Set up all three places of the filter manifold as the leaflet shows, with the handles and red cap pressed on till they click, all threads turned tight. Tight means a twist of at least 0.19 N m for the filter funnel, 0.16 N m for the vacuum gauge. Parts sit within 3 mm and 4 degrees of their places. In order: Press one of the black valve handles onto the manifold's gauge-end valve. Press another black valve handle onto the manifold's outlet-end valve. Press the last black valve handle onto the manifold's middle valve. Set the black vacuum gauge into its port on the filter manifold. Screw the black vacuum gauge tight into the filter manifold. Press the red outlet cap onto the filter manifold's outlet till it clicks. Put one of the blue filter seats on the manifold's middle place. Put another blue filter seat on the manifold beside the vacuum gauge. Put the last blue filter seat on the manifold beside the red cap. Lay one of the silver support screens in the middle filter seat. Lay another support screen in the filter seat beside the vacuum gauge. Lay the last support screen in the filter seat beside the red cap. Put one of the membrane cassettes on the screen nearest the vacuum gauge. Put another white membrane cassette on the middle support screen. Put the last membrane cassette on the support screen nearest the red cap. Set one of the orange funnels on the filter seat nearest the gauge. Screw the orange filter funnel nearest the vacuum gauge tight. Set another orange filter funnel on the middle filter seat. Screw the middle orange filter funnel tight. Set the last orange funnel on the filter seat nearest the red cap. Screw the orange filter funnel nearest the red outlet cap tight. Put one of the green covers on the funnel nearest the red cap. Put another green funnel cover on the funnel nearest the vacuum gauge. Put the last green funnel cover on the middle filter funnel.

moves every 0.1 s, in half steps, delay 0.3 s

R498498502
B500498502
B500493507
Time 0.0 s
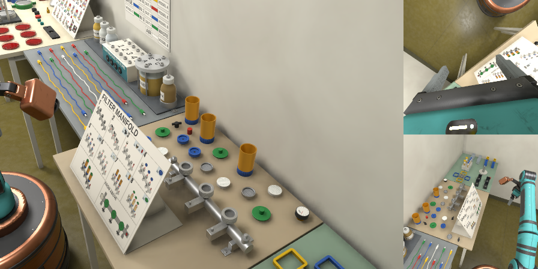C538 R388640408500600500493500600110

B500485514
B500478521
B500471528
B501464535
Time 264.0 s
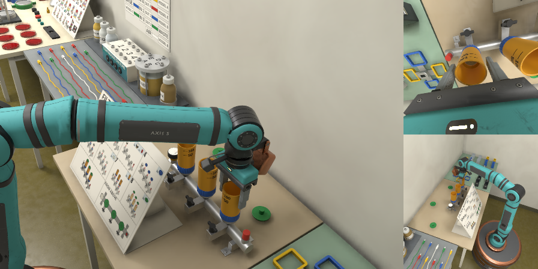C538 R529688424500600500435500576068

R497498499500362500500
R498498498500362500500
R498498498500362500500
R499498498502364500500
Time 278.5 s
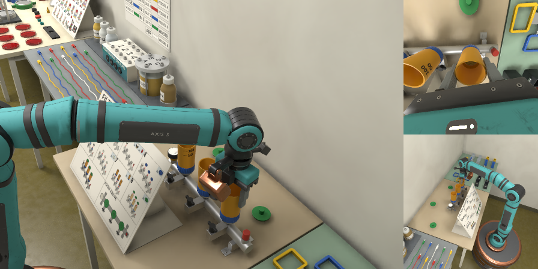C538 R529689424500600500561500421057

R498496499500508500500
hold
hold
R499496497500506500513
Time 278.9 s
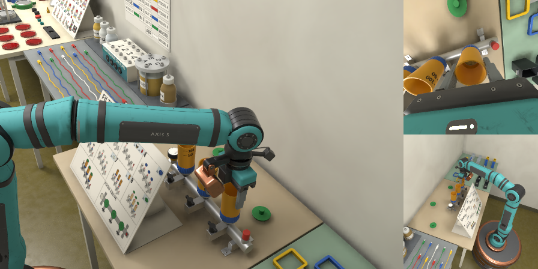C538 R529689424500600500547500412057

hold
hold
R496498498
R496496498
R496486498
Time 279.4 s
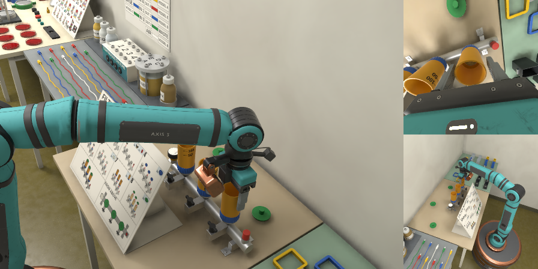C538 R529689424500600500545500411070

R498470499
R498440499500498500500
R499414502500490500500
R499390506500458500500
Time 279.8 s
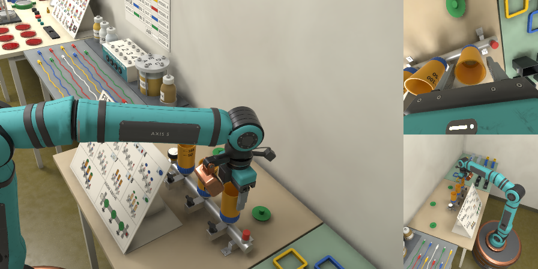C538 R529688424500600500545500410070

R501382516500424500500
R504394528500396500500
R511422541500382500493
R523466560500376500500
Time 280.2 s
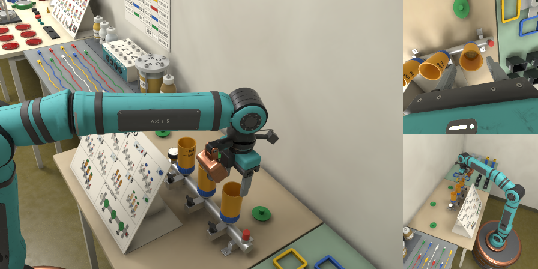C538 R529674424500600500556500417070

R539506575502376499493
R556548579502376499500
R567576568502376500493
R569596544500376500500
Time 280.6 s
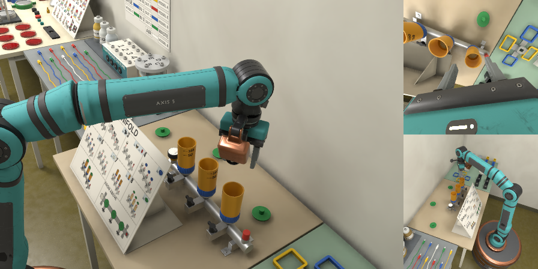C538 R533663434500600500598500480056

R564604520500376500493
R554608502500376500500
R548612493503376499493
R542618491501376498500
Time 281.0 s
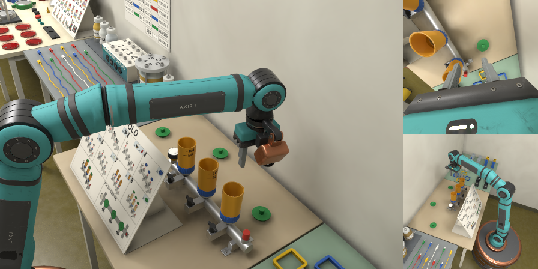C538 R544675443499600500591501542042

R537622491502378499497
R530616493502390499500
R523606493502410499500
R516582496500438498500
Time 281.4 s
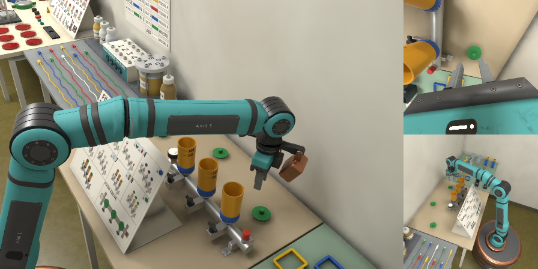C538 R553698443499600500531500595032

R508554498500464498500
R502526498
hold
R498502498
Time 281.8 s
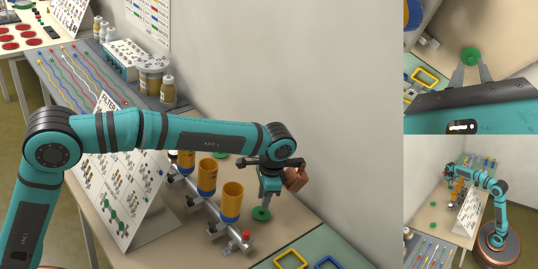C538 R557713442500600500490500600032

R498498498500500500500
hold
hold
hold
R498510500
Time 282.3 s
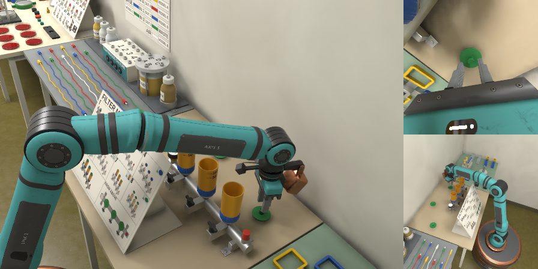C538 R557715442500600500486500599032

R500524500
R500534500
R500534500
R498524500
R496516497
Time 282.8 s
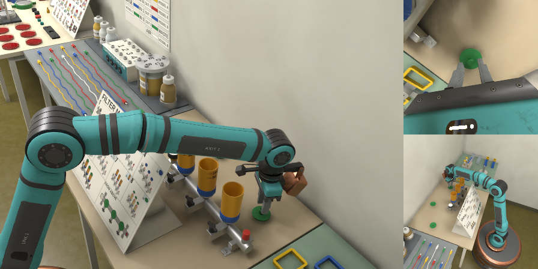C538 R557719442500600500486500599032

hold
R498500498
hold
R498496500500500500481
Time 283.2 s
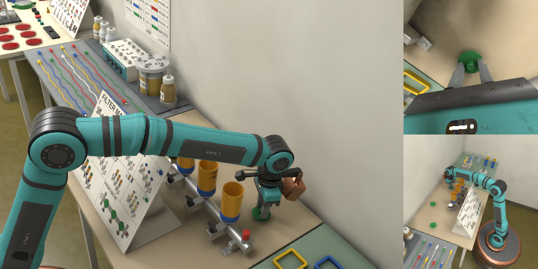C538 R557723442500600500486500599032

hold
hold
hold
hold
R498496498500500500497
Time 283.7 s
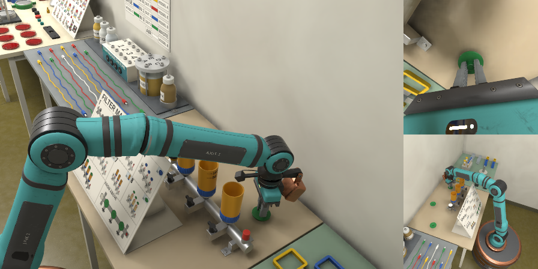C538 R557723442500600500486500599015

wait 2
R498484500
R498466500
R498434498
R497402495
R495370491
R492348485
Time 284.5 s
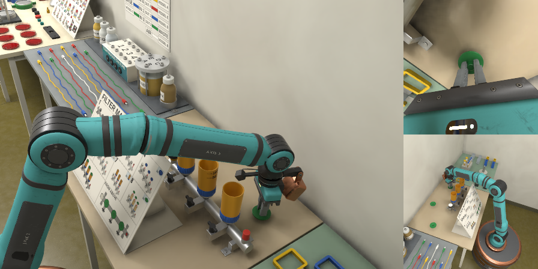C538 R557721442500600500486500599015

R488338474
R481336465
R469346451
R454362439
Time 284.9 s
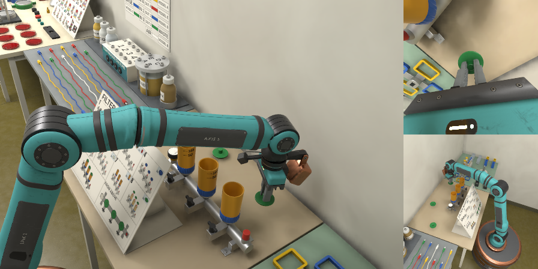C538 R557702441500600500486500599015

R429398431
R407434432
R390472448
R390498466
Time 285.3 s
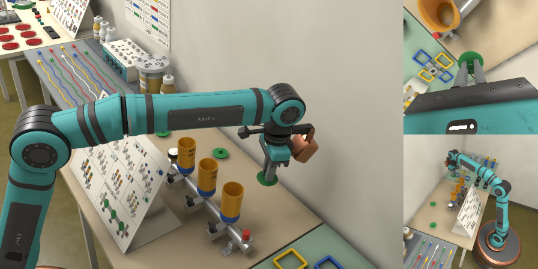C538 R553676434500600500486500599015

R416516482
R447524492
R474520498
hold
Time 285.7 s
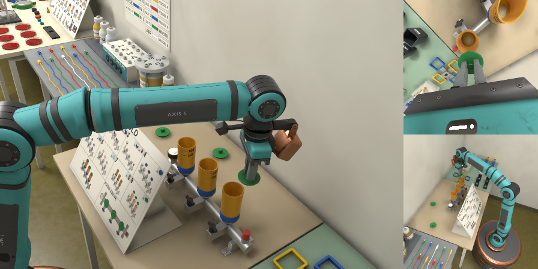C538 R536669424500600500486500599015

hold
hold
hold
hold
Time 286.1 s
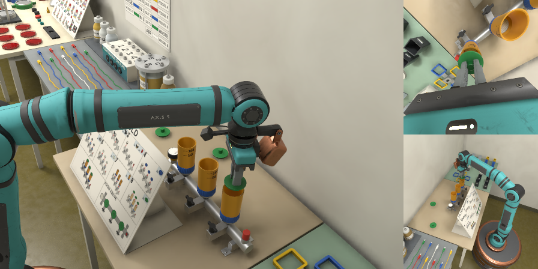C538 R529672424500600500486500599015

hold
R498504498
R496512497
R496518497
R496520497
R496518497
R498516498
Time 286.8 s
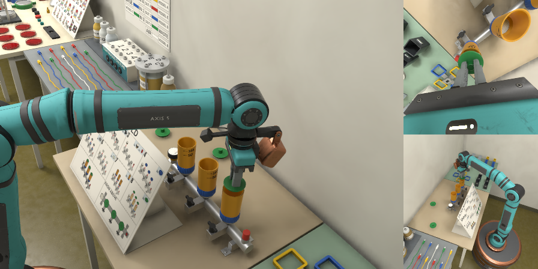C538 R529674424500600500486500599015

R498512500
R498510500
hold
R496502497500500498513
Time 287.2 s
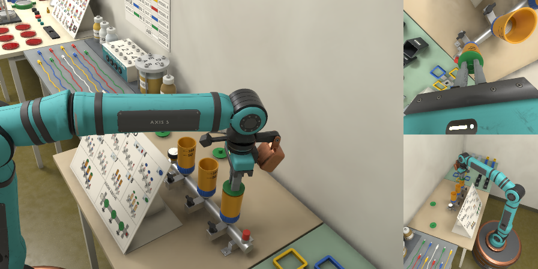C538 R529677424500600500486500599015

hold
hold
hold
hold
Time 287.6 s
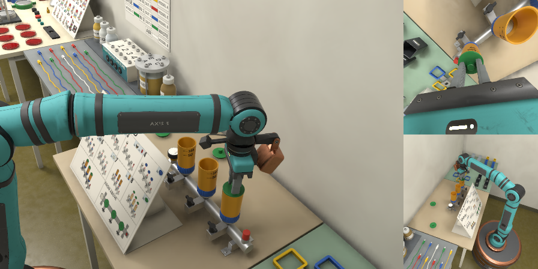C538 R529679424500600500486500599028

hold
R498486500
R498472500
R499452508500496500500
R497440520500488500500
R497448548500472500500
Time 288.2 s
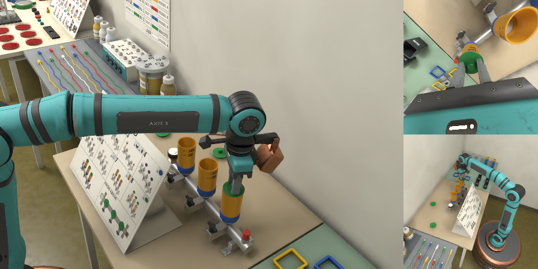C538 R529677424500600500486500599028

R497470577502454500500
R498504608502428500500
R499530629500406500504
R497550639500390500500
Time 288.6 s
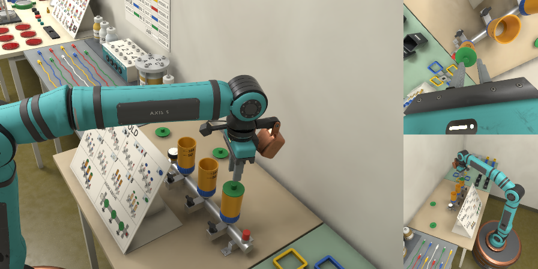C538 R529669429500600500476501597028

R497560642500384500500
R497568641502382501500
R496572639501384502500
R497574638503392501500
